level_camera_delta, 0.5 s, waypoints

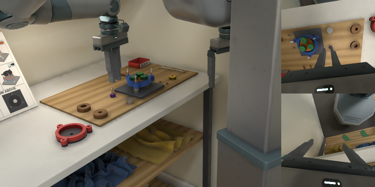R 295 454 1152, 0 100 0, -89 0 -45, 128. L -121 403 1116, 0 100 0, -65 0 -76, 20. Base. Camera 486, -3 39 92, 100 7 0

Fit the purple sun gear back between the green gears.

R500500500500500500500 L486513495500502500500 B500500500
